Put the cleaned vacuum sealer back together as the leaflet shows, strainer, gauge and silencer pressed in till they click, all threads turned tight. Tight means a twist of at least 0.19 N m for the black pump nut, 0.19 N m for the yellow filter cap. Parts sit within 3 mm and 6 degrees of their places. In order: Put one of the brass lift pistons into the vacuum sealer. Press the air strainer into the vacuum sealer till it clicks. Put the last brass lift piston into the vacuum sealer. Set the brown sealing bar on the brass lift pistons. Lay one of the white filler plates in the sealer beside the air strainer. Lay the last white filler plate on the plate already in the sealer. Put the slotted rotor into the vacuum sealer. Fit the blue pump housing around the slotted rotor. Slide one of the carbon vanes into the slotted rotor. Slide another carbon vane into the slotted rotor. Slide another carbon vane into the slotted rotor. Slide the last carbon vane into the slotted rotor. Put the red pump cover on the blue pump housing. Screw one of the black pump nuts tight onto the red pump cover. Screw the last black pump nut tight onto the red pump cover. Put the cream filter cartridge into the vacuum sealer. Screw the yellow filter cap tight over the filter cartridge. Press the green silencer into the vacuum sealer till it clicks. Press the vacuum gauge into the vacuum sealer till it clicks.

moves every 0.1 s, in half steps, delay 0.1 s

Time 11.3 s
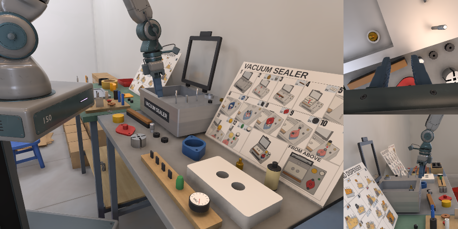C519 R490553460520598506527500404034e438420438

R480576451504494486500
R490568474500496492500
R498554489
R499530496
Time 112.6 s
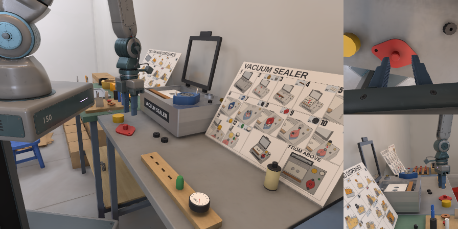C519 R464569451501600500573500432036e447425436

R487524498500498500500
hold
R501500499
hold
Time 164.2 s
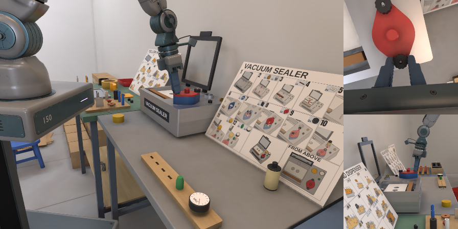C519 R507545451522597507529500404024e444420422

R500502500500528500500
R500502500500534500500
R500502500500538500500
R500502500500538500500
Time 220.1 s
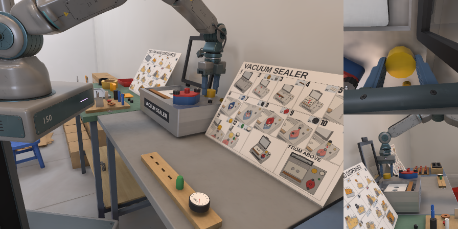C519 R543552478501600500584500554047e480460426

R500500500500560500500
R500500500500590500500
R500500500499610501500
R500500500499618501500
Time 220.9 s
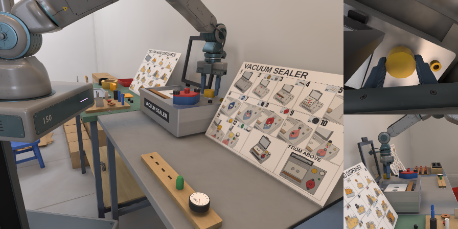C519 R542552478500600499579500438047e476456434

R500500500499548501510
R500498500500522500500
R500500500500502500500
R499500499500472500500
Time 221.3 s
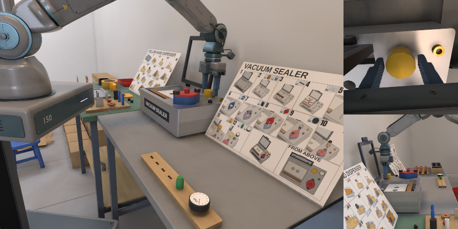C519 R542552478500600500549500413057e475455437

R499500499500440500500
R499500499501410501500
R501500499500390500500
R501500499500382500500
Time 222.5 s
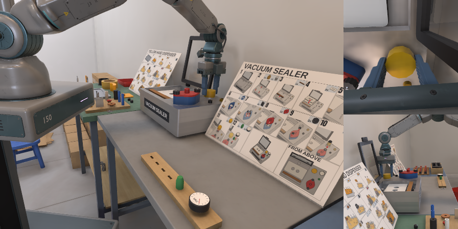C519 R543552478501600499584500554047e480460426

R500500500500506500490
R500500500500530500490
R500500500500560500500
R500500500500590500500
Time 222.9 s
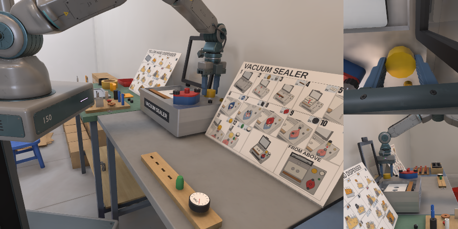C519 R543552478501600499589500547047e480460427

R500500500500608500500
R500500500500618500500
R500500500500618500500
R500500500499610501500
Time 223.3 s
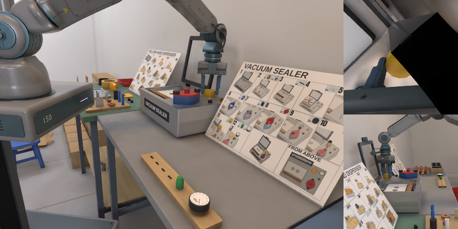C519 R542552478500600499597500475047e477457431

R500500500499598501500
R500500500500574500500
R500500500500548500500
R500500500500524500500
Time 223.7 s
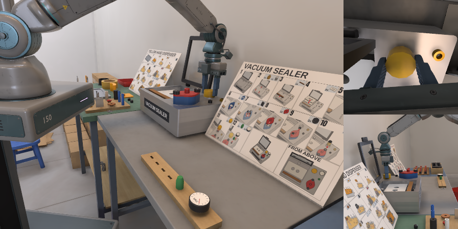C519 R542553478500600500558500418047e475455436

hold
hold
R501500499500498500510
R501500499500494500500
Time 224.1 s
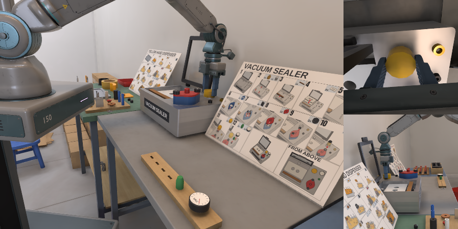C519 R542553478500600500549500413047e475455437

R500500500500470500500
R500498500500440500500
R500500500501412499500
R500500497501392499500
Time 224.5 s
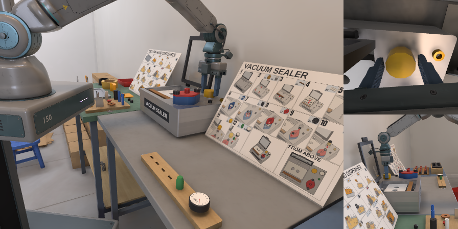C519 R542552478500600500567500426057e475456436

R499500499500382500500
R500500500500382500500e514518468
R500500500500390500500
R500500500500402500500
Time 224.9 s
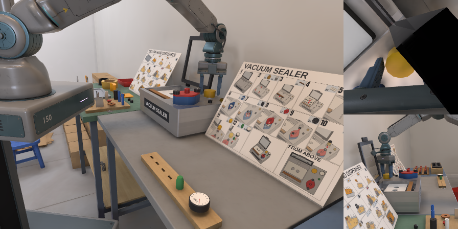C519 R542553478500600500600500498057e478458430

R499500501500426500500
R500500500500452500460
R501498499500478500460
R500498500503494500460
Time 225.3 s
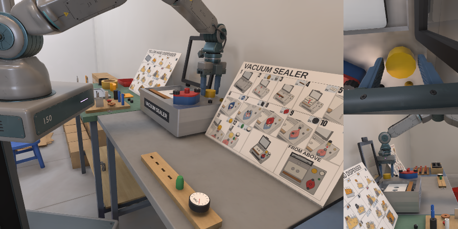C519 R542553478500600500586500551054e480460426

R500500500501500499490
R500500500500504500490
R500500500500530500490
R500500500500560500500
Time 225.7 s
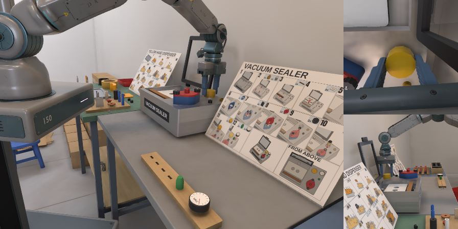C519 R543553478500600500585500553047e480461426

R500500500500590500500
R500500500500608500500
R500500500500618500500
R500500500500618500500
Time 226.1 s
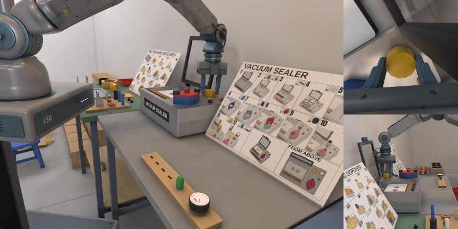C519 R542553478500600500600500497047e478458430

R500500500499610501500
R500500500499598501500
R500500500499574501500
R501500499499548501510
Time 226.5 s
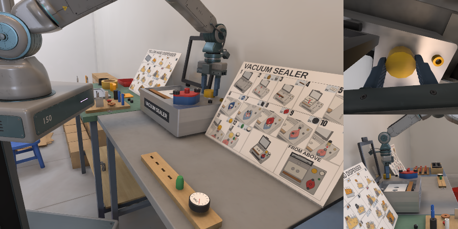C519 R542553478500600500567500426047e475456436

R501500499500524500500
hold
hold
R499500501499494501500e505504493
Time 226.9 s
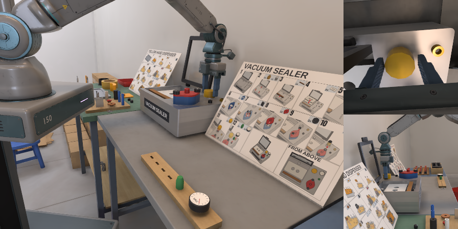C519 R543553478501600500549500413057e474455437

R499500501499470501500
R500500497500440500500
R500500497501410499500
R500500500500392500500
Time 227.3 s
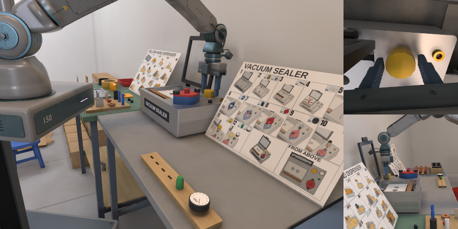C519 R542553478500600500567499425057e476456435

R500500500500382500500
R500500500500382500500
R500498500501390499500
R500498500500402500500
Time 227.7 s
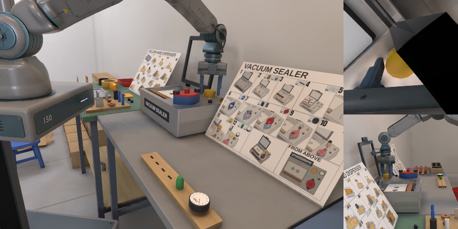C519 R542553478501600500600499498057e478458430

R500500500500426500500
R500502500500452500460
R500500500500478500460
R500500500500494500460
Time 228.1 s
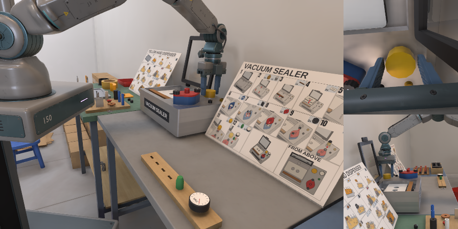C519 R543553478501600500586499551047e480460426

R500500500500500500490
R500500500500504500490
R500500500500530500490
R500500500500560500500
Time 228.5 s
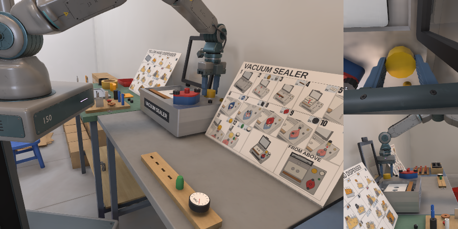C519 R543553478501600500586499551047e480460426

R500500500500588500500
R500500500500608500500
R500500500500618500500
R500500500500620500500e490490522
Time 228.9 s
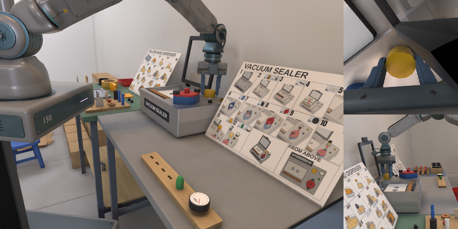C519 R542553478501600500599499486047e478458430

R500500500499612501500
R500500500500598500500
R500500500500572500500
R501500499499548501510
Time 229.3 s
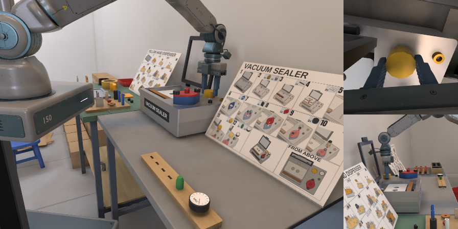C519 R542553478501600500562499421047e476456435

R501500499500524500500
R500500500500502500500
R499498499500470500500
R500498500500440500500
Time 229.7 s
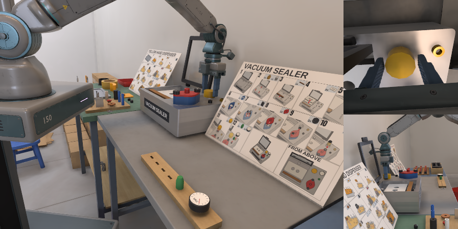C519 R542553478500600500552499415057e475456437

R500500500500412500500
R500500500500392500500
R499500499501382501500
R499502499501380501500
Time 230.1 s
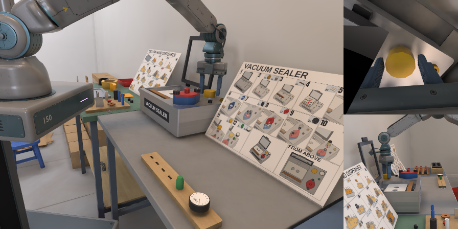C519 R542553478501600500594499466057e477457433

R500500500501388499500
R500500500501402499500
R500500500500428500500
R500500500500454500460
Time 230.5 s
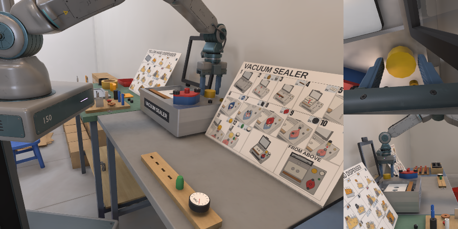C519 R542553478500600500591499541057e479459427

R499498501500478500460
R500500500500492500460
R500500500500498500490
R500500500500506500490
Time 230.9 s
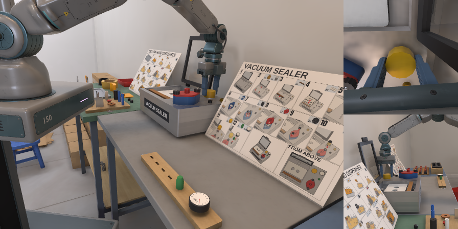C519 R542553478500600500584500554047e480460426

R500500500500530500490
R500500500500560500500
R500500500500590500500e492490515
R500500500500608500500
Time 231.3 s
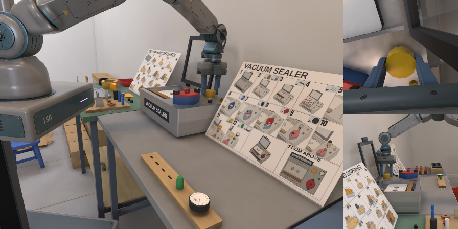C519 R542553478500600500596500527047e479459428

R500500500499618501500
R500500500499618501500
R500500500499610501500
R500500500499598501500
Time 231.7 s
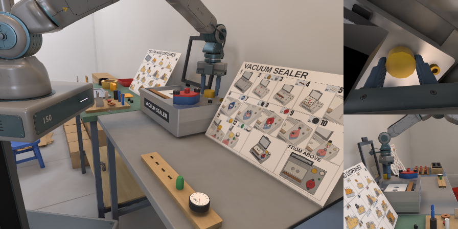C519 R542553478501600500584500446047e477457433

R500500500499574501500
R501500499499548501500
R501500499500524500500
hold
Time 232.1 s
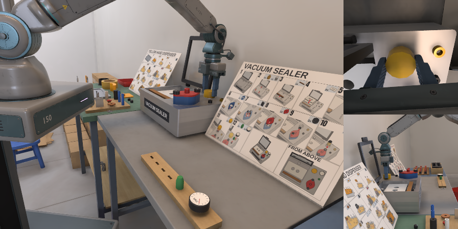C519 R542553478500600500550500414047e475456437

hold
R501498499500498500510
R501498499500494500500
R500500500500470500500
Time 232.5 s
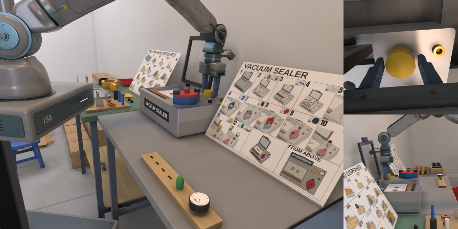C519 R542553478500600500550500413057e475455437

R500500500500440500500
R500500500500412500500
R499500499500392500500
R497500500500382500500e514512465
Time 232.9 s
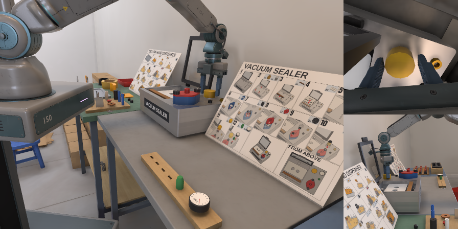C519 R543553478500600500585499447057e476456434

R500500500501380499500
R501500499501390499500
R500500500500402500500
R499500501500428500500
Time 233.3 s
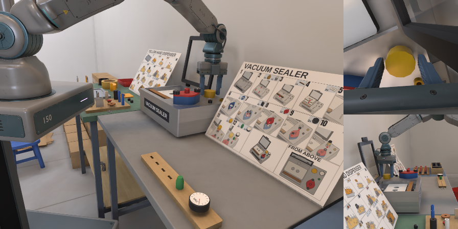C519 R543553478501600500596499526057e479459428

R500500500500454500460
R500500500500476500460
R500500500500492500460
R500500500500500500490
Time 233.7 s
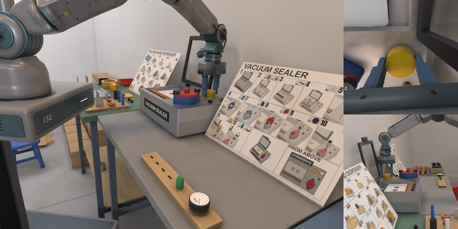C519 R543553478501600500584499554047e480460426

R500500500500506500490
R500500500500530500490
R500500500500560500500
R500500500500588500500
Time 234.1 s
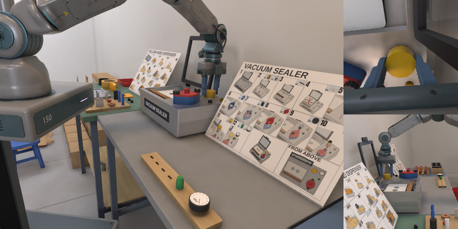C519 R543553478501600500591499541047e480460426

R500500500500608500500
R500500500500618500500
R500500500500620500500
R500500500500612500500
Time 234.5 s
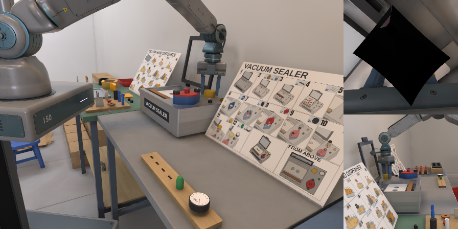C519 R542553478501600500594499465047e477457431

R500500500499598501500
R501500499499572501500
R501500499500548500510
R501500499500524500500
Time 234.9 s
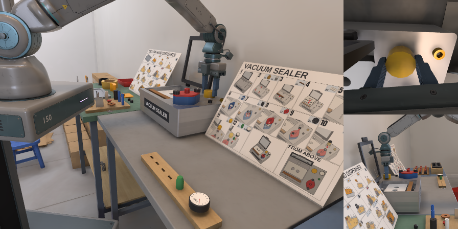C519 R542553478501600500555499417047e475455437

hold
hold
hold
hold
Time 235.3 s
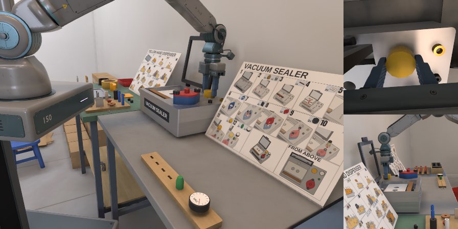C519 R542553478501600500549499413054e475455437

R500500500500494500500
R500500500500470500500e506506486
R500500500500440500500
R500500500500412500500
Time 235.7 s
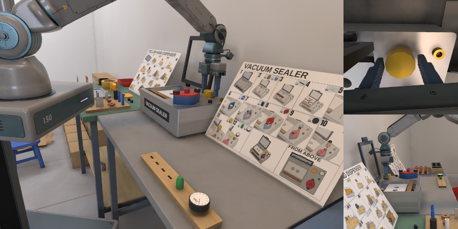C519 R542553478501600500561499421057e475456436

R499500501500390500500
R500500500500382500500
R500500497501382501500
R500500500503390500500
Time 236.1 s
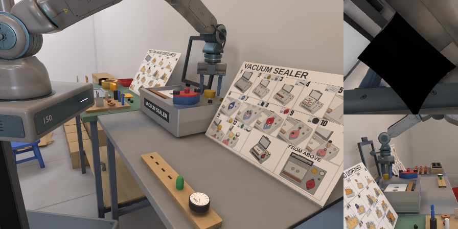C519 R543553478501600500599499488057e477458431

R500500500501402499500
R500500500500426500500
R500500500500452500460
R500500500500478500460
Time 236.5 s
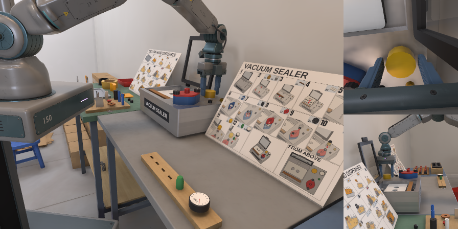C519 R543553478500600500587500549055e480460426

R500500500500494500460
R500500500500500500490
R500500500500504500490
R500500500500528500490
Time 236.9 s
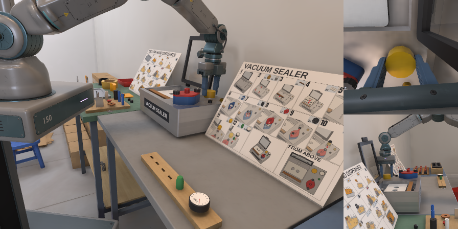C519 R543553478500600500584500554047e480461426

R500500500500560500500
R500500500499590499500
R500500500499610499500
R500500500500618500500e490488522
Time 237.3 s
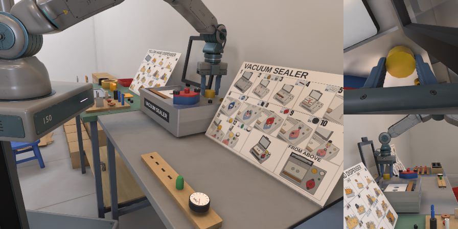C519 R542553478501600500600499508047e479459428

R500500500499618501500
R500500500497610500500
R500500500499598501500
R501500499499574501500
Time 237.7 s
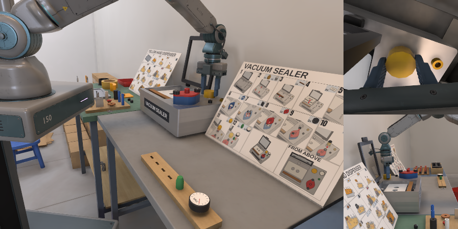C519 R542553478501600500573500432047e476456434

R501500499499548501510
R501500499500524500500
hold
hold
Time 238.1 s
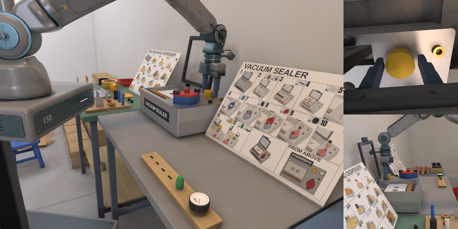C519 R543553478501600500549500413057e475456437

R500498500499494501500
R500500500500470500500
R500500500500440500500
R499500499500410500500
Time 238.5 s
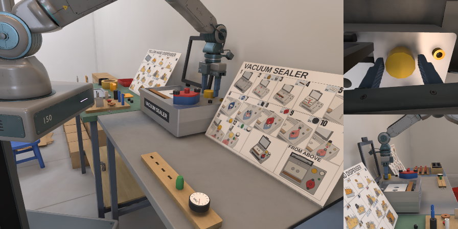C519 R542553478500600500561500421057e475456436

R499500501500390500500
R500500500500382500500
R500500500501382499500
R500500500501390499500
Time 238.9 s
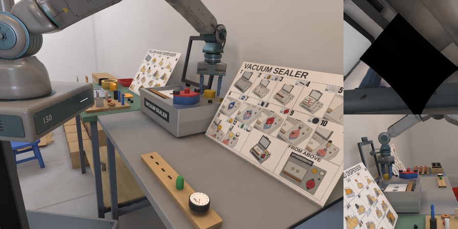C519 R543553478501600500599499488057e477458431

R500500500500402500500
R500500500500428500500
R500500500500454500460e506510483
R500498500500476500460
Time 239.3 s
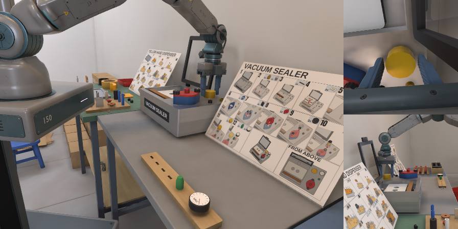C519 R543553478501600500588499548057e479460427

R500500500500492500460
R500500500500500500490
R500500500500506500490
R500500500500530500490
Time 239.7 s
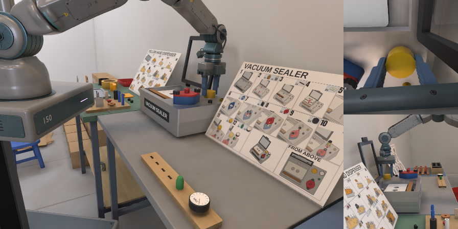C519 R542553478501600500584499554047e480461425

R500500500500560500500
R500500500500590500500
R501500499500608500500
R500500497500618500500
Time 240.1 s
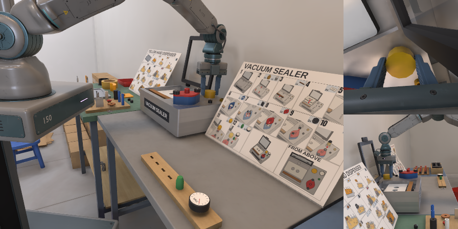C519 R542553478501600500600499507047e479459428

R500500497500618500500
R500500497499610501500
R499500499499598501500
R500500500500574500500
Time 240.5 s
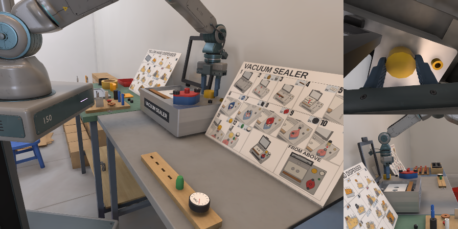C519 R542553478501600500573499432047e476456434

R500500500499548501500
R500500497499524501500
hold
hold
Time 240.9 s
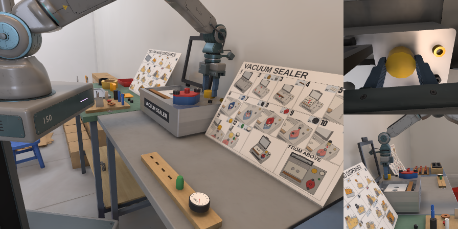C519 R542553478500600500549499413047e475456437

R500500497500500500510
R500500497500494500500
R500500500500470500500
R499500501500440500500
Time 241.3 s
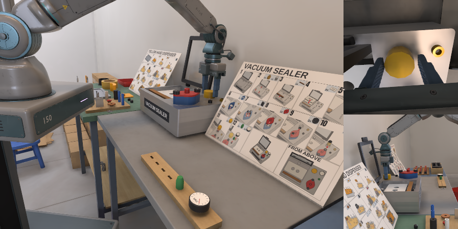C519 R542553477501600500552499415057e475456437

R500500500500412500500
R500500500500392500500
R500500500501382499500e516514464
R500500500503380500500
